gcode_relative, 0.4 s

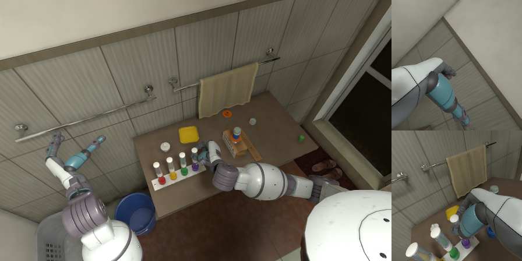R 651 20 191, 56 47 -68, 64 -76 0, 11, tips 22 37 153, 23 81 155, 9 55 79. L 680 406 525, 85 -52 -10, -52 -86 3, 119, tips 21 13 152, 30 -130 154, 6 -130 154. Base. Camera 176 224 1106, 53 -23 -82, -42 -91 -2

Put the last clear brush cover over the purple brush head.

T1 G91 G1 X-6.6 Y-5.0 Z8.3 A0.0 B0.0 C0.0 S13.3
T1 M100 (thumb) -0.1 -3.9 0.3
T1 M100 (index) -0.6 4.0 0.2
